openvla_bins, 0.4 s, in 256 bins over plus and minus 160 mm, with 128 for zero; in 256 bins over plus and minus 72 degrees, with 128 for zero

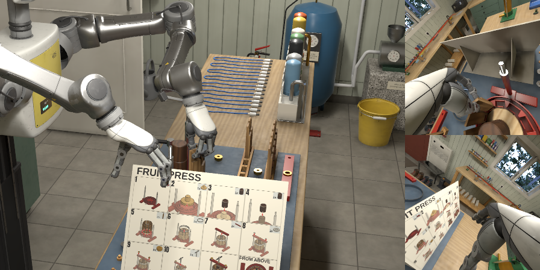R -146 93 1478, -3 89 45, 98 11 -15, 104, tips 9 -10 133, 25 112 135, 7 113 135, -11 113 131. L -21 54 1867, -15 81 57, -63 -52 58, 4, tips 16 -37 136, 26 -57 132, 2 -57 129, -11 -44 71. Base. Camera 1110, 2 -89 -45

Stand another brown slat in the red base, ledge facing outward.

128 128 128 128 128 128 255 128 128 128 128 128 128 128 128 128 128 128 128 128 135 132 128 128 128 0 128 128 128 128 128 128 128 128 128 128 128 128 128 128 128
